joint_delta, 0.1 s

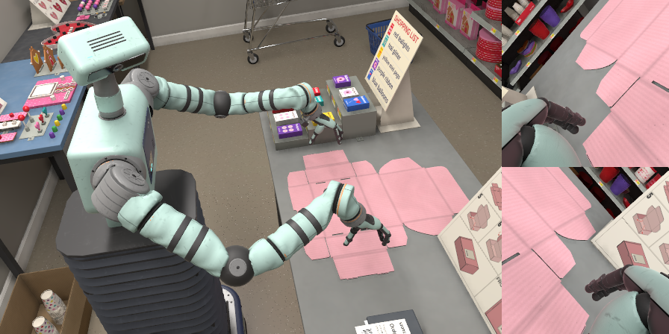R joints 50 33 -24 75 61 -92 54, 623 -239 885, -13 1 -99, 99 0 -13, 81, tips 13 -10 103, 18 89 104, 3 90 105. L joints 52 31 -26 74 60 -93 54, 626 219 883, -13 1 -99, -99 1 13, 81, tips 13 10 103, 18 -89 104, 3 -90 105. Torso joints 264. Base. Camera 349 -1020 1832, 1 78 -63, 99 -11 -12

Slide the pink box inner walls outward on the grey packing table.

R539475490392475568438500t500500500i500500500m500500500 L543472489384475572438500t500500500 B500500500
